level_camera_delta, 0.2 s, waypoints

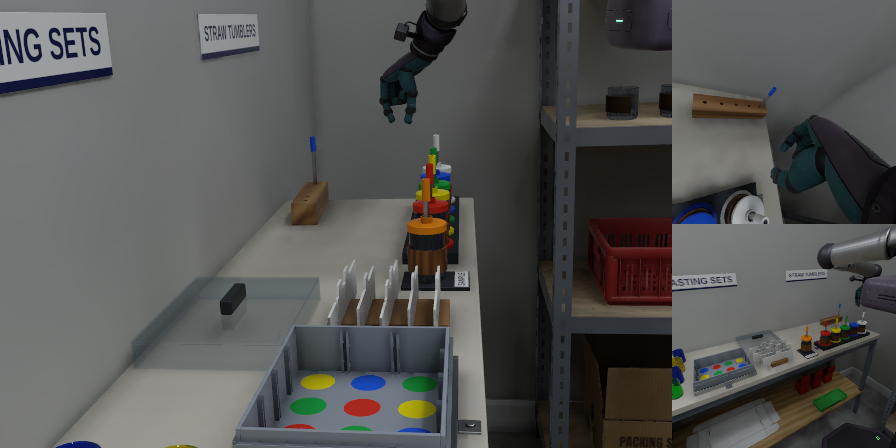R 120 192 1594, 0 100 -1, -70 1 71, 15, tips 15 25 125, 15 68 125, 7 42 72, -10 39 65, -21 40 59. Base. Camera 385, -1 25 97, 100 5 0

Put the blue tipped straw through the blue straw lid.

R437498529500500500499t500500500i500500500m499501502r500501501l500499501 B500500500
